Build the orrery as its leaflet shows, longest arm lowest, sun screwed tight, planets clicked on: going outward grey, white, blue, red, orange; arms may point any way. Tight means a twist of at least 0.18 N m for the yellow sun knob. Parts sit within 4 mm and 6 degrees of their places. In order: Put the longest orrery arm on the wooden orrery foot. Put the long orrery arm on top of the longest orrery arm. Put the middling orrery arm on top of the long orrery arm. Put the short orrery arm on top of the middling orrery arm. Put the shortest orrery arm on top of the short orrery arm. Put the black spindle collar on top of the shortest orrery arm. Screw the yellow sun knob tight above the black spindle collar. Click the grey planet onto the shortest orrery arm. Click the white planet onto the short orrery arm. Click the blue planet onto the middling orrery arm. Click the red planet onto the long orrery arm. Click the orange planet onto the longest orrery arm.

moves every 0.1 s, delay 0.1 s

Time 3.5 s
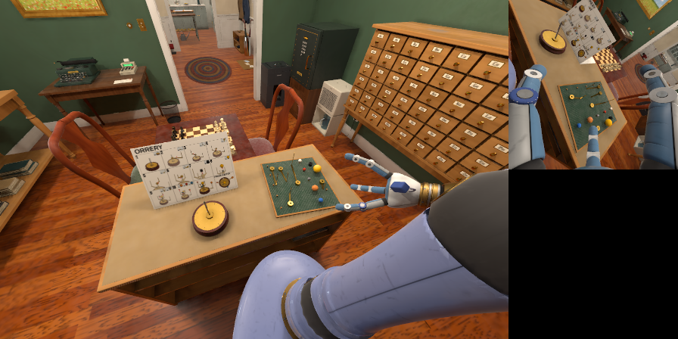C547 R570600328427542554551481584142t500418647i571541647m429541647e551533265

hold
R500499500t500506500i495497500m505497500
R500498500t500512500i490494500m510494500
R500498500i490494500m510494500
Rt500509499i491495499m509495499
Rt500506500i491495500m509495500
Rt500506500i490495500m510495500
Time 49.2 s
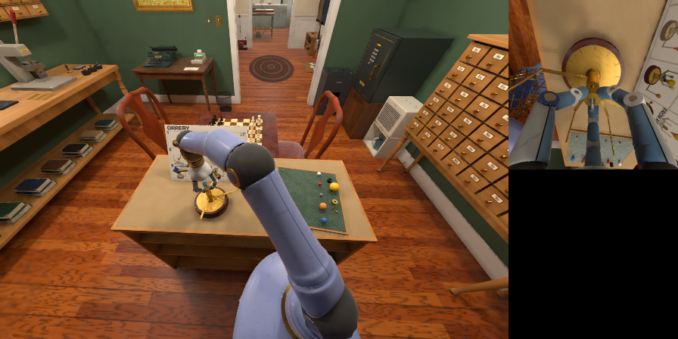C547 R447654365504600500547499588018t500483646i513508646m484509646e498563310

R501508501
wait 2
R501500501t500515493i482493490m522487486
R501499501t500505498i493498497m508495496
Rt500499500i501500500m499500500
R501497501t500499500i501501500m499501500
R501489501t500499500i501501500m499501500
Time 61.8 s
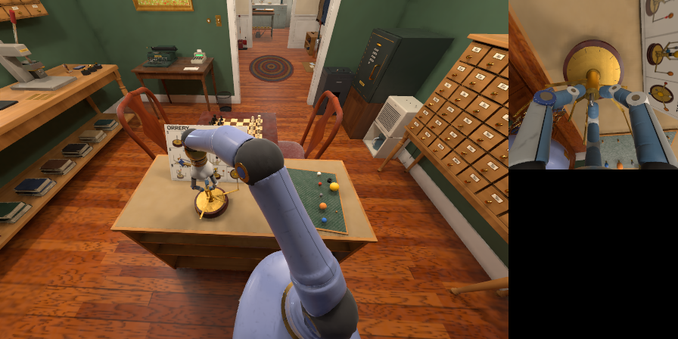C547 R448650365498600499575502566026t500477646i517510646m482510646e503560309

R526467505505500505500i503501500m498501500
R540483507508500507500
R553497509510500510500
R561506511512501512500
R565511512513501512500
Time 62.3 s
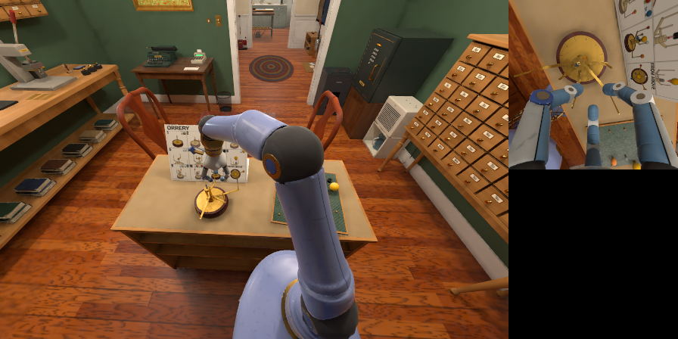C547 R463637368487599510575503566035t500474646i522512646m478513646e518546300

R566512512513500512500
R566511512513500512500
R567511512513501512500
R566512512513500511500e551500499
R566513513513500510500
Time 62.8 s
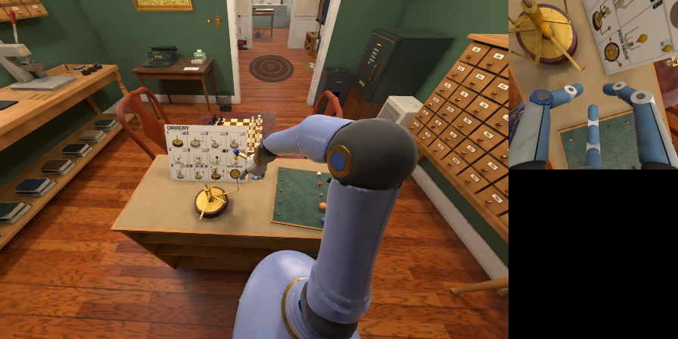C547 R493642374467590530575505566035t500474646i522512646m478513646e539539292

R566511514511501506500
R565510514509502501500
R564510514504502496500
R564510515499502493500
R563510515493501490500
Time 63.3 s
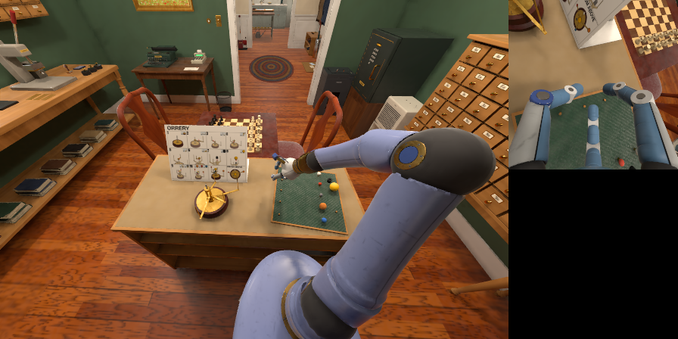C547 R531648382460579547576499565035t500474646i522512646m478513646e563543293

R564510515488500489500
R564510516485500488500
R565510516485501488500
R565509516485501487500
R565510516485500487500
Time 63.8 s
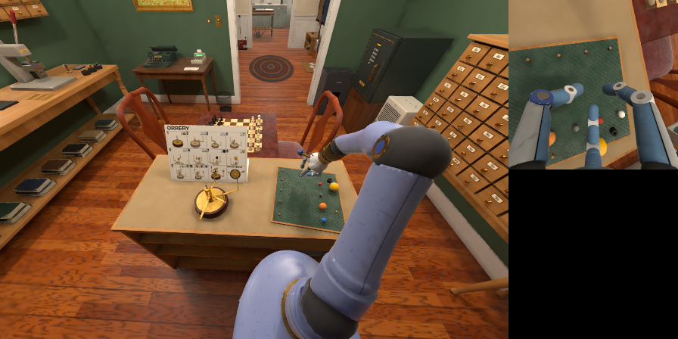C547 R565654390476592530575498566035t500474646i522512646m478513646e564550305

R563510516485500487500
R561510515485501488500
R551511513487501489500
R540514510491500491500
R524517506495500494500
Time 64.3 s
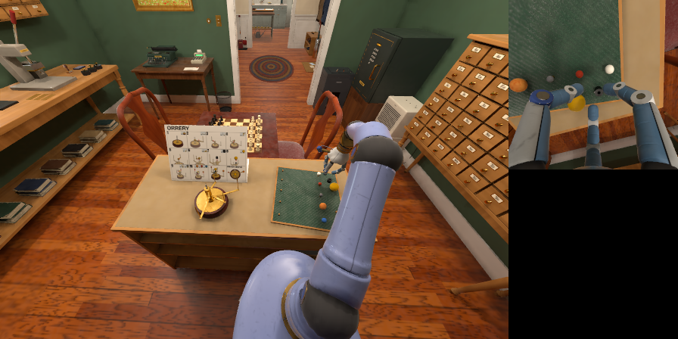C547 R596660396494600505575501566035t500474646i522512646m478513646e568569322

R512519503497501496500
R504512501
R501504501500500499500
hold
hold
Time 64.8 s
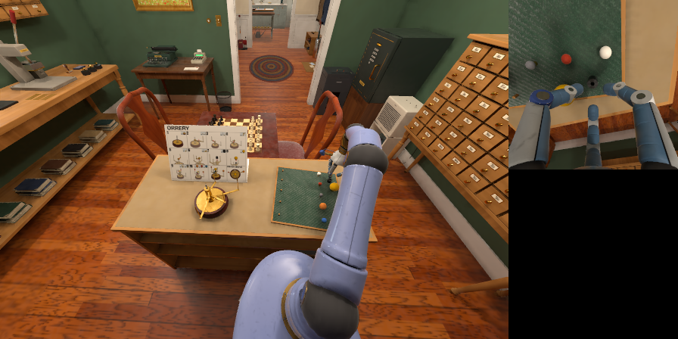C547 R603667398500600500576501566035t500474646i522512646m478513646e570578328

R499500500
hold
hold
hold
R500508500
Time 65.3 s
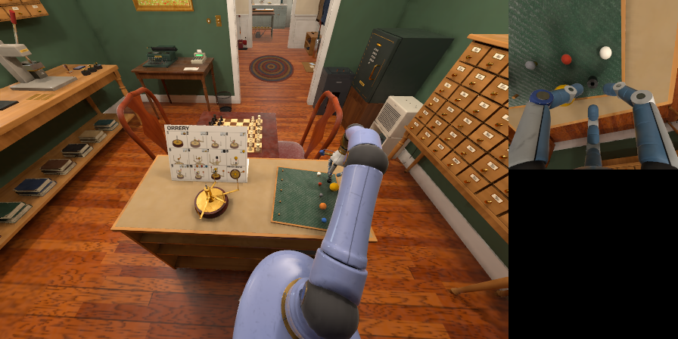C547 R603667398500600500575500566035t500474646i522512646m478513646e570578328

R499516500
R499523500
R499525500
R500522499
R500516499
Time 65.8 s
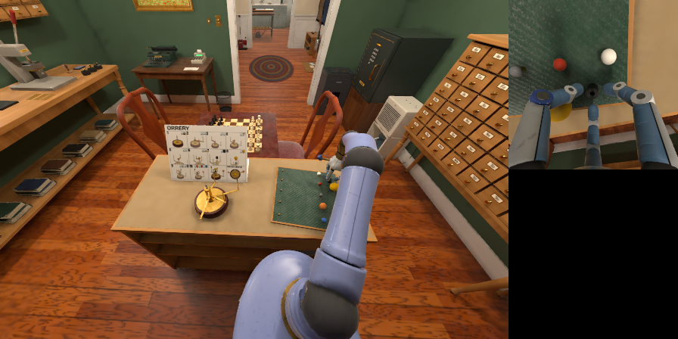C547 R603677398500600500575501566035t500474646i522512646m478513646e571582329

R500508499
hold
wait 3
Rt500502500i498499500m502499500
Rt500505500i496498500m504498500
hold
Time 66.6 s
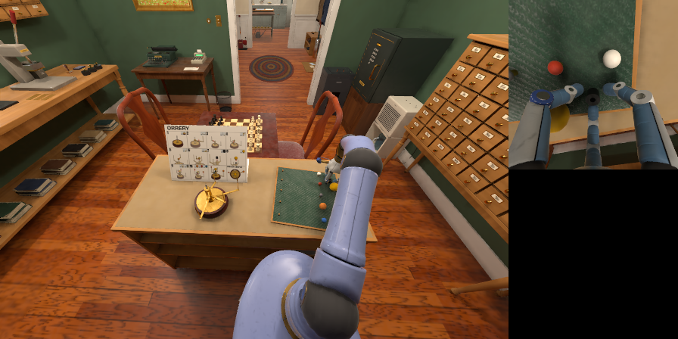C547 R603680397500600500575500566035t500475646i522512646m478513646e571583330

Rt500504500i496498500m504498500
Rt500504500i496498500m504498500
Rt500504500i496498500m504498500
Rt500504500i496498500m504498500
Rt500504500i496498500m504498500
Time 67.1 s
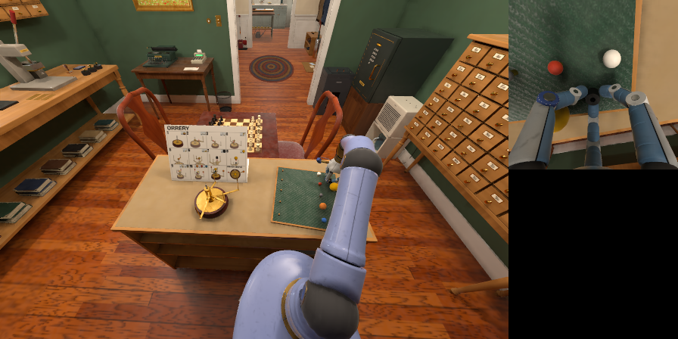C547 R603680397500600500575500566021t500482646i516509647m484509646e571583330

Rt500499500i496498500m499500500
Rt500504498i495497497m505497497
Rt500512494i485491491m515491491
Rt500516492i482490488m520489488
R500498500m518489490
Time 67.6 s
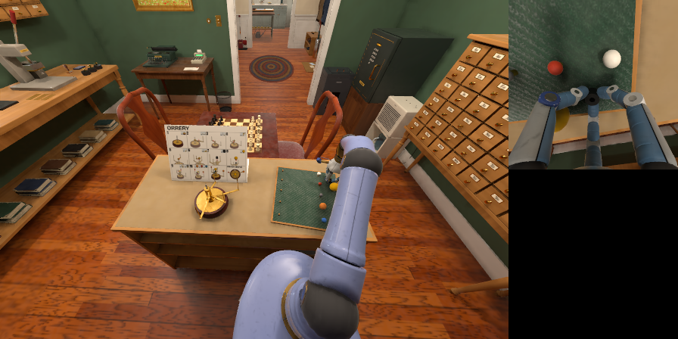C547 R603680397500600500575500566016t500484646i513508646m486508646e571583330

R500489500i484490490
R498478500m516489490
R492465498
R483456496
R467458493t500516492i483489489m517488489
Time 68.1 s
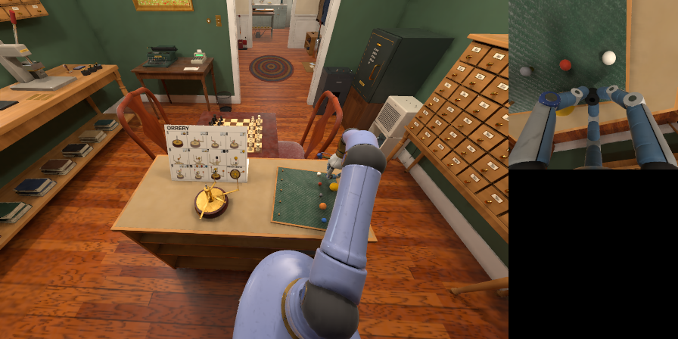C547 R601669397500600500576500566015t500484646i512508646m487508646e569579328

R452467490t500518491i481488487m520487487
R442477487t500520489i479487485m522485484
R439483486499500500500i478486484m523485483
R437486486
R437487486
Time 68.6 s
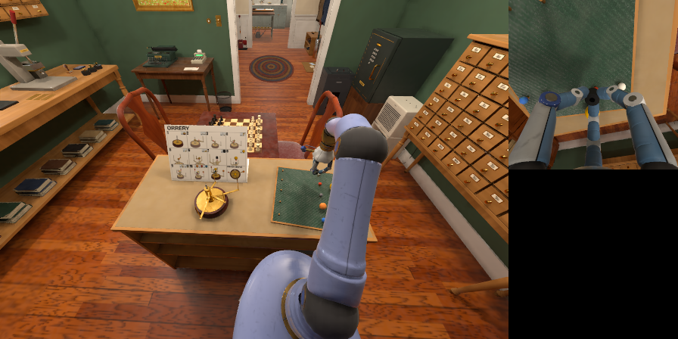C547 R574655392500600501576499566014t500484646i512507645m487508645e555560320

R437487486
R437487487e477484484
R437487486
R438487486t500521488m522484484
R438487486
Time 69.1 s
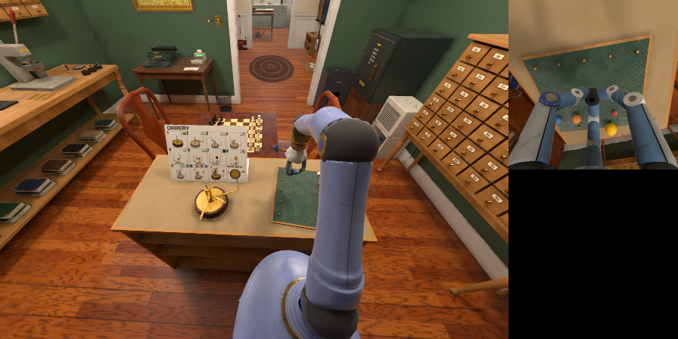C547 R541648384500600501576499565014t500484646i512507645m487508645e542550311

R438487487
R438486487
R438486487
R438487487499499500500
R438487487
